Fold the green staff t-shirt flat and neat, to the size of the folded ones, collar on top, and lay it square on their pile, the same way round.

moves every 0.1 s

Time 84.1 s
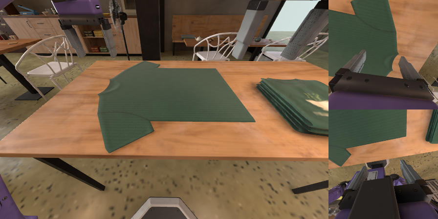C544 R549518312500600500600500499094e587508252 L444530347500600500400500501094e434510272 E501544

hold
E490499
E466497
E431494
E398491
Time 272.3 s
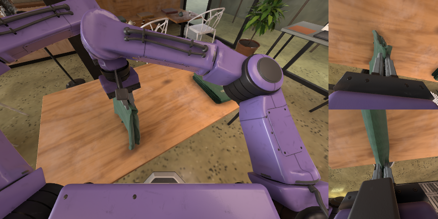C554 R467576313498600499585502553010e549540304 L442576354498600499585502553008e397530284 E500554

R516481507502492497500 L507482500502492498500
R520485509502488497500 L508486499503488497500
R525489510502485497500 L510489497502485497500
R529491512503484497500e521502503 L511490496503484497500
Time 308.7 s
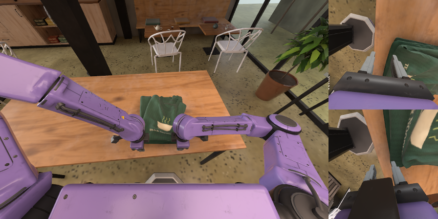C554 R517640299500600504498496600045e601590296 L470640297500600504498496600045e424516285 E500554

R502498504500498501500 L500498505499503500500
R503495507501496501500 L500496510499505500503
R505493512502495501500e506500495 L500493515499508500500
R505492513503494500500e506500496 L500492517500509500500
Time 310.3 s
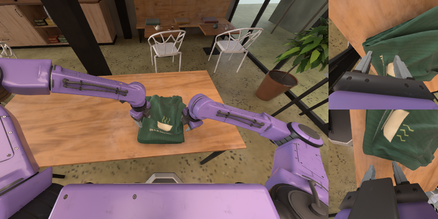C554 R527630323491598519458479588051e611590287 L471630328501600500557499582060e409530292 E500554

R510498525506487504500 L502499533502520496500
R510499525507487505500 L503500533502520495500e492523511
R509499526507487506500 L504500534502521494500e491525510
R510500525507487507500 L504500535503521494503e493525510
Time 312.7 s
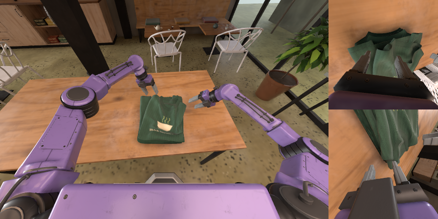C554 R543637363437574524430433526051e617596276 L478635383533594491591466475069e428570311 E500554

hold
R500499500500500500500 L499499499500500500500
hold
R500500500 L500500500
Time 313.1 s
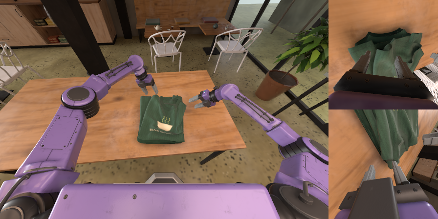C554 R543637363437574524430433525051e617596276 L477635383533594491591466475069e428571311 E500554

hold
hold
R498502498500500501500 L501500500500499502500
R497503497501500503497 L503500500501497504497
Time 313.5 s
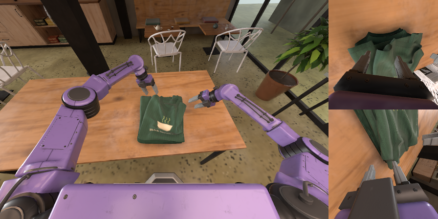C554 R543637363437574524431433525051e617596276 L478635384532594491591467476069e429571311 E500554

R495505496501500505500 L505501500501495506500
R494505496502500506500 L507501499502494507500
R492507496502500506500e502502495 L507502499502493508500
R491507496503500506500e502502495 L506502499502492509500
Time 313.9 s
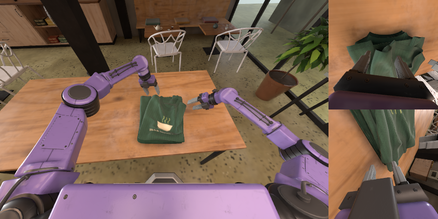C554 R541640362432569525435428524048e618597274 L480635383524597495595475482069e430568311 E500554

R490508497503500507500e501503495 L505504500501491510500
R489508497503500508497 L505505500501491510495
R489508498503500508500 L504505500502492510500
R490508499502500506500 L503505500502493508500
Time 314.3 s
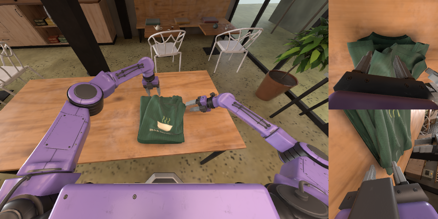C554 R537643361426562527442421521048e618599272 L481637383513599499599487492061e435567311 E500554

R490508500502500504500 L502506499501495506500
R489508501501500503500 L501508499500497504500
R490508502 L501510499500499503500
R491507503 L501510500500499502500
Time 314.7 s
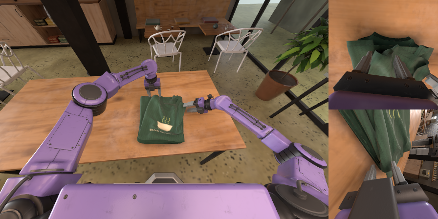C554 R533646361424559528445419520045e616602273 L482640383508600500600492496061e438567312 E500554

R492506504500500501500 L501510500500499502500
R492505504501500501500 L501509500500499502500
R493504504 L500508500500499502500
R494503503 L500507500
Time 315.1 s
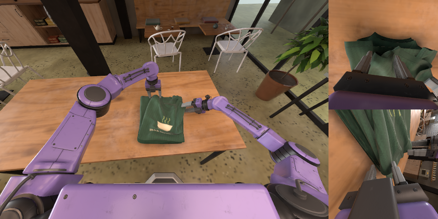C554 R531647362423558528446418520045e614604274 L482643383506600500600494497061e440569312 E500554

R497501502500500501500
hold
R500500500 L500500500500500500497
L500500500500500500496
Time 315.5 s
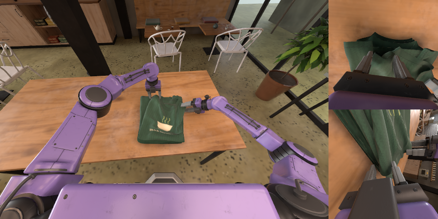C554 R530648363423557528446418520045e613604275 L482644383505600500600495497057e440570312 E500554

hold
L500500500500500500503
hold
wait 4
L499499499
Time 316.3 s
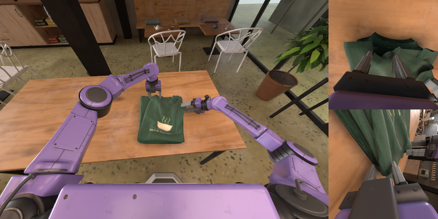C554 R530648363423557528446418520045e613604275 L482644383505600500600495497060e441570312 E500554

hold
hold
hold
L500500500
hold
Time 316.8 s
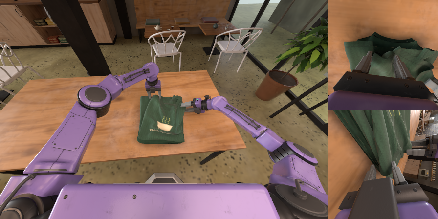C554 R530648363423557528446418520045e613604275 L482644383505600500600495497060e440570312 E500554

R500500500500500500492 L500500500500500500490
L500500500500500500490
L500500500500500500493
hold
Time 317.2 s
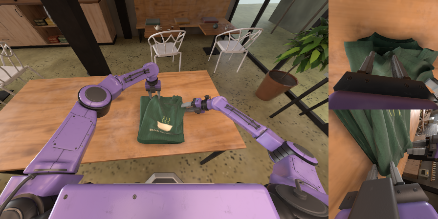C554 R530648363423557528446418520037e613604275 L482644383505600500600495497048e440570312 E500554

hold
hold
R499500500500500500492 L500500500500500500490
L500500500500500500490
L500501500500500500497
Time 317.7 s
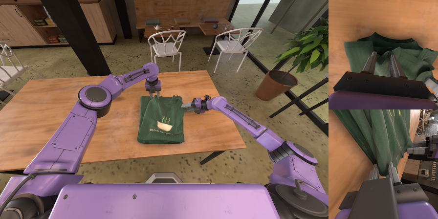C554 R530648363423557528446418520029e613604275 L482644383505600500600495498038e440570312 E500554

hold
L500500499
hold
hold
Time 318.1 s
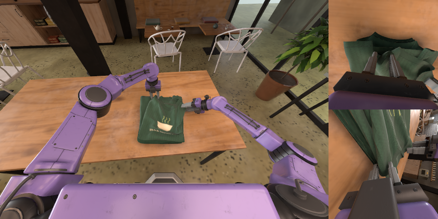C554 R530648363423557528446418520029e613604275 L482644383505600500600495497035e440570312 E500554

R500500500 L500500500
hold
hold
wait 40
R500500500500500500490 L500500500500500500490
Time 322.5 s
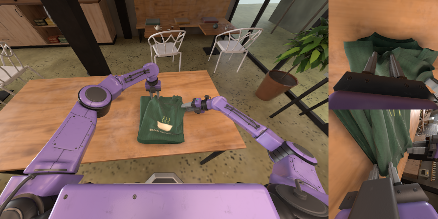C554 R530648363423557528446418520027e613604275 L482644383505600500600495497035e440570312 E500554

R500500500500500500490
L500500500500500500497
hold
hold
hold
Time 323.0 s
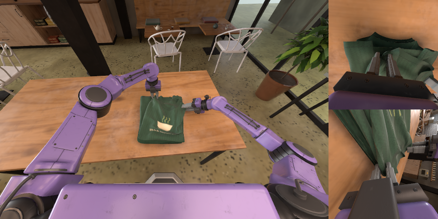C554 R530648363423557528446418520019e613604275 L482644383505600500600495498022e440570312 E500554

R499500500500500500493 L500500500500500500490
hold
hold
hold
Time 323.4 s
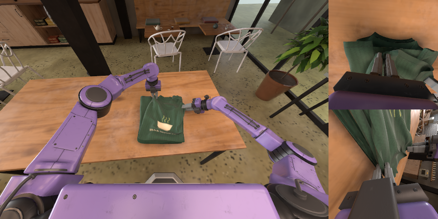C554 R530648363423557528446418520012e613604275 L482644383505600500600495498012e440570312 E500554

R500500500500500500494 L500500500501500500494
R500500500500500500494 L500500500501500500494
hold
hold
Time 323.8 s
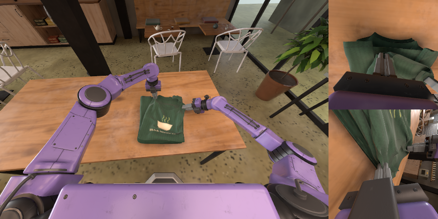C554 R530648363423557528447418520005e613604275 L482644383505600500600495497004e440570312 E500554

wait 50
R500498501 L499498500500500499500
R500495501500499499500 L499496500500500497500
R500492502 L498493500500500495500
R501491502500498500500 L498492500499500495500e488499499
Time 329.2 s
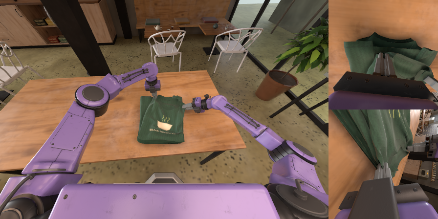C554 R530647363423558528446418520005e613604276 L482643383508600500600492497004e438569312 E500554

R501490503500498500500 L497491500499500494500e487499500
R501490504500498500500 L497491500499500494500e485501499
R500490505501497500500 L497492500500500493500e484498500
R499491505500497500500 L497493501500500492500
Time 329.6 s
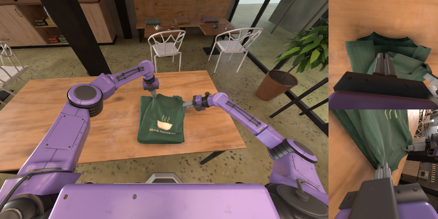C554 R530643365422557526445418518005e613603277 L481640383515599500599485497004e433569311 E500554

R499492506500496500500 L496494501500500491500
R499493507500496500500 L496495501500500490500
R499494509500495500500 L495496500500499490500
R497494510500495500500 L495496500499499489500
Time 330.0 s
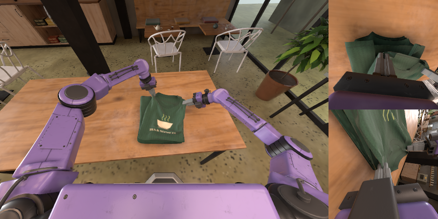C554 R530641367421557522445418515005e611603280 L480638384526597500596474498004e427568311 E500554

R497494512500494500500 L494496501499499489500
R496495513500494500500e484503515 L493497501499500489500
R496496514500494500500 L494497501500500489500
R496496514500494500500 L493497501500500489500
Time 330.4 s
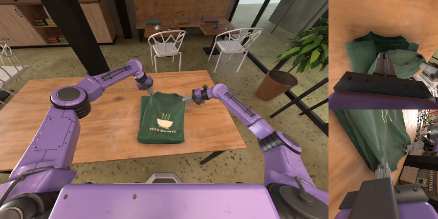C554 R529639372420557516444418511005e606603285 L478637384539592499592461499004e421570310 E500554

R496497513500494500500 L493497500500499489500
R496498512500494500500 L492498500500499489500
R495500510500494500500 L492499500500499489500
R495500510501495500500 L490500501500499490500
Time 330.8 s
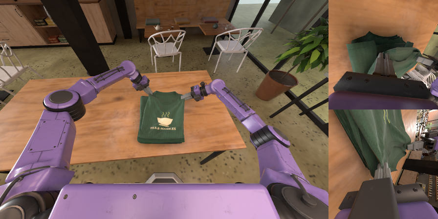C554 R527638376418557510443418507005e599602291 L475636384550586500586450499004e415572308 E500554

R496501509501495499500 L490502500500499490500
R496502509500495499500 L490503500500499491500
R495503508500495500500 L489505500500499491500
R495503507500496500500 L490505500500499492500
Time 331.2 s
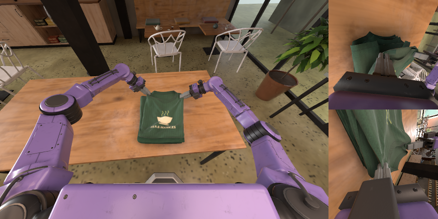C554 R526639379418558505443418503005e593601296 L472637384560580501580440500004e411576307 E500554

R496504507500496500500 L489506500500499492500
R496504506500496500500 L491505500500499493500
R496504505500496500500 L491505500500499494500
R496504504500497500500 L492505500500499494500
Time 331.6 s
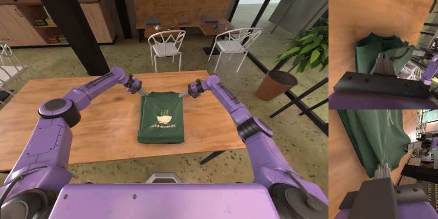C554 R524640381418557500443418500005e588600299 L468639384567575501575433501004e408579305 E500554

R497503504500498499500 L493505499500500495500
R497503503501498499500 L493505499500500496500
L495502499500500497500
R499501501500499500500 L497501500
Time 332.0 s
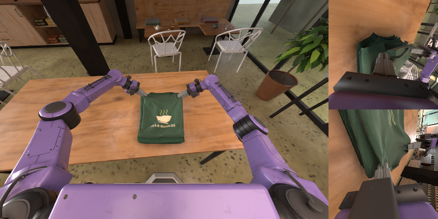C554 R523641382418558499442418499005e584600301 L466641384570571502571430501004e407581304 E500554

hold
hold
hold
hold
R500500500 L499500501500500499500
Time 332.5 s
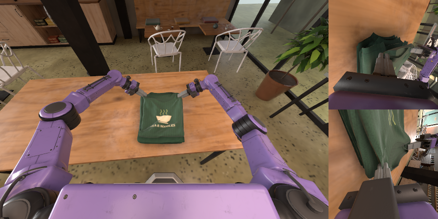C554 R523641383418558498442418499005e583599302 L466641384571570502570429502004e406582304 E500554

R499500500 L498500502500500498500
R498501500500500501500 L497501502500500497500
R497501499 L496501503500500496500
R497502499 L496502503500500495500
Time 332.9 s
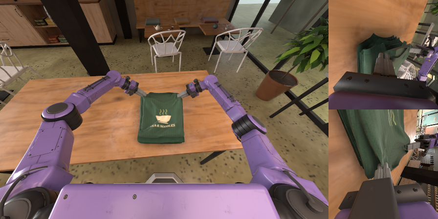C554 R522642382418557498443418499005e583600302 L465641385574568502568426502004e407583304 E500554

R497502499500500501500 L496502503501500494500
R497503499 L497503502501500494500
R498503499500500502500 L497503502500500494500
R499503499 L498504501500500494500
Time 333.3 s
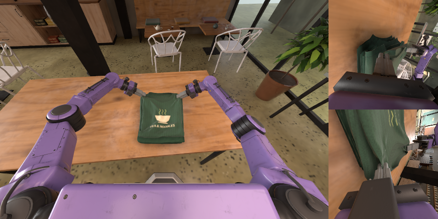C554 R521643382417556498444417499005e583600302 L464642386578562502562422501004e409586304 E500554

R500504500500500502500 L498505501500500495500
R500505500500500502500 L499505501500500495500
R500505499 L499505500500500496500
R500505499500500501500 L499505500500500496500
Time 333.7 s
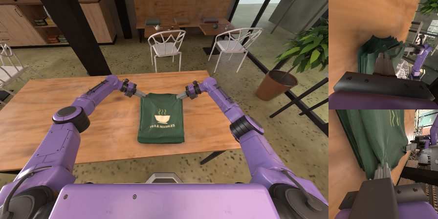C554 R521644382416554498446416499005e582601301 L463644386582558502558418501004e411589305 E500554

R500504500500500501500 L499504500
R500502500
hold
hold
hold
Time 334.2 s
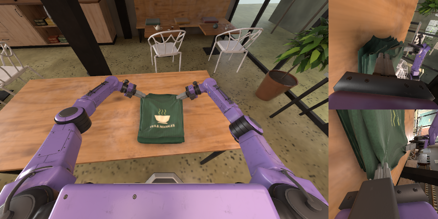C554 R521645382415553498447415499005e581601301 L463645386583556502556417501004e412590305 E500554

R499499500500500500509 L501498500500500500509
R498497500500500500518 L502497500500500500518
R497495500 L503495500
R497494499 L503495500
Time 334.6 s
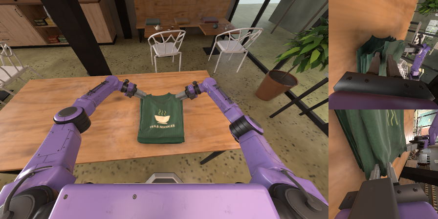C554 R520644382415553498447415499023e581601301 L464644386583556502556417501022e412590305 E500554

R501494500 L499494500
R506495500 L494495500
R512494500 L489494500
R514494500 L486494499
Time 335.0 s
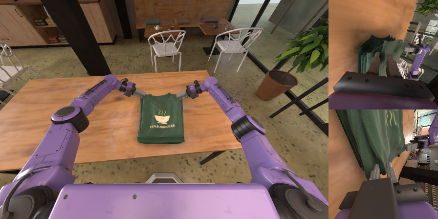C554 R523642382415553498447415499023e583601301 L462642386583556502556417501022e410589304 E500554

R516493500 L484493499
R517494500 L484493499
R517492500e506499498 L483491500
R516490500 L484489500
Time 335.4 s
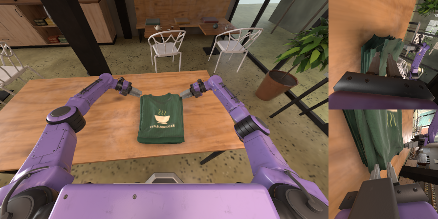C554 R528640382415553498447415499023e586600301 L456640386583556502556417501022e408587304 E500554

R514488500 L486487499
R512487500 L488486499
R507490500 L493490499
L497494500
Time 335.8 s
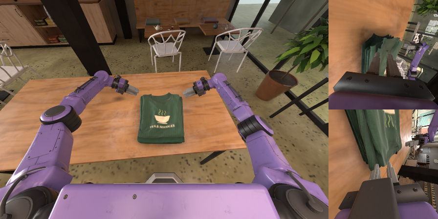C554 R532636382415553498447415499023e588598300 L452635386583556502556417501022e405585303 E500554

R501499500
hold
hold
R497498499500500497500 L502499499500500503500
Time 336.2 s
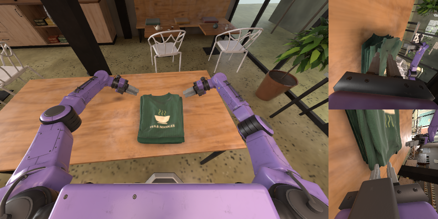C554 R532636382415553498447415499023e588598300 L452635386583556502556417501022e405585303 E500554

R494498499501500494504 L505498498500500506504
R492497499501500490500 L508497497500500509500
R491497499501500488503 L509497496500500511503
R490496499500500487500 L511497496500500513500e494488499
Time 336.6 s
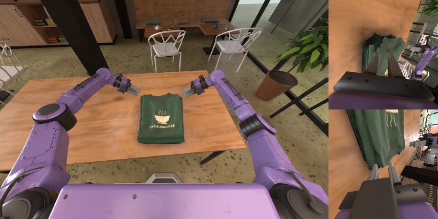C554 R529635382422563499437422498030e589597301 L455634385576565502565424501029e403582302 E500554

R489496499500500486504 L511497496500500514504
R488497499500500484500 L511498496500500515500
R488498499500500482504 L512498496500500516504
R487498499501500481500e490488509 L512499496499500518500
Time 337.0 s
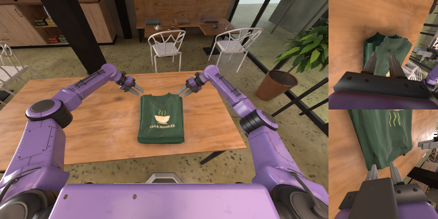C554 R525634382436577498423436498038e588592303 L459634383563578502578437502037e402577303 E500554

R487499499501500481503 L513499496499500519504
R487500498501500480500 L512500496499500520500
R487501498500500480503 L512501496500500520500
R487502498500500480500 L511502496500500519500
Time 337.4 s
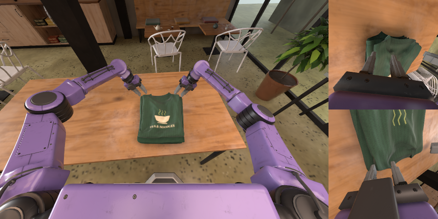C554 R521634381456590499410456498044e583587306 L463634382543590501590457502041e407570305 E500554

R486503497500500481503 L513503496500500518505
R486505496501500481500 L513505496500500518500
R487506496501500481500 L513506497500500518503
R489507496501500481500 L510507497500500518500
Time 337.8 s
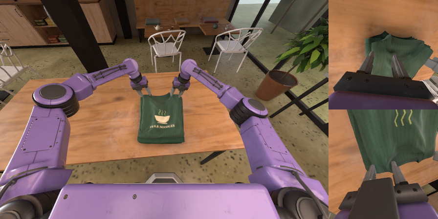C554 R516636380478597500403478498047e575583309 L468636381522597501597478502049e415565308 E500554

R491507497500500482503e471494505 L508507498499500518500
R495508498500500485500 L504509498499500515500
R497510499500500489500 L503510499500500511500
R500513500501500493500 L501513500500500506500
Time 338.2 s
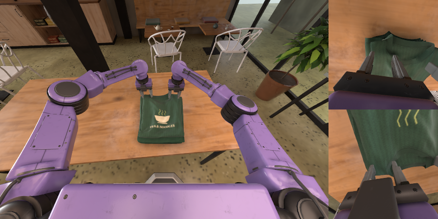C554 R514639379494600500400494498050e566581311 L469639380506600500600494502049e424564310 E500554

R499515500 L501515500500500503500
R499516499 L500515500
R500514500 L500514500500500501500
R500512500 L500512500
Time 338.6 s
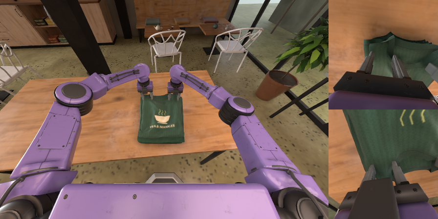C554 R514644379496600500400496498050e564583311 L469644380504600500600496502049e426566311 E500554

R500510500 L500511500
R500509499 L500509499
R500508500 L500508499
R500507500 L500507500
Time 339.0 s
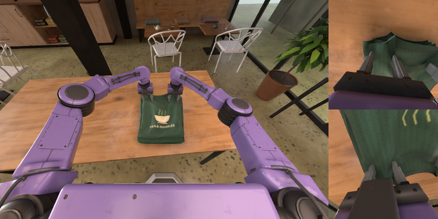C554 R514647379496600500400496498050e564584311 L469647380503600500600497502049e427568311 E500554

R500506500 L500506500
hold
hold
hold
R500499500 L500499501
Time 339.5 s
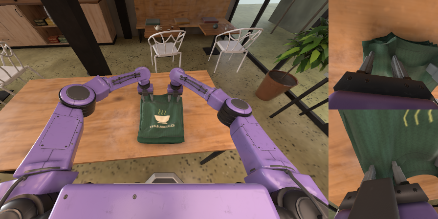C554 R514648379496600501400496498050e564584311 L469648380503600500600497502049e427568311 E500554

R500496500 L501496501
R500493500 L501492500
R500491500 L501490500
R500488500e500498501 L500487500
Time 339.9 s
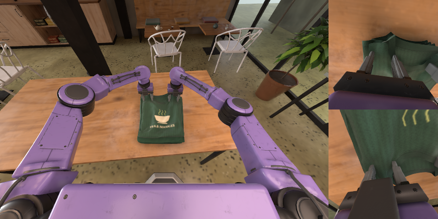C554 R514647379496600501400496498050e564583311 L470647380503600500600497502049e427567311 E500554

R500485500 L499486500e495495498
R500484500 L500484500e495495498
R500483500500500500507 L499483499500500500507
R501482498499500501500 L499481498500500498500
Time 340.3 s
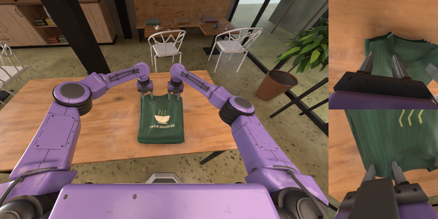C554 R514641379496600501400496498057e565582311 L470641380503600500600497502054e426565311 E500554

R502481497499500503505 L498481496500500496508
R504481494500500505500 L497481492500500495500
R505481491500500505505 L495481490500500495504
R507482490500500505500 L494482488500500495500
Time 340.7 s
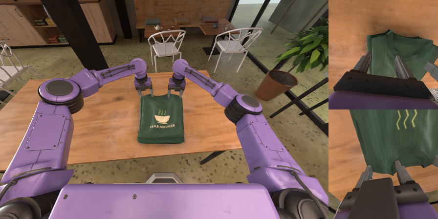C554 R515635378492600500400492498067e571580310 L469634378508600501600492502066e420561309 E500554

R508483489499500504503 L493484488500500496503
R507486491499500504500 L493486488500500496500
R506488492 L494488490
R504493495500500502500 L496492493499500498500
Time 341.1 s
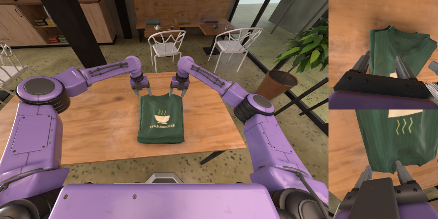C554 R518629374487599500401487498070e578578309 L466629374513599501599487502069e412557306 E500554

hold
L500500499
hold
hold
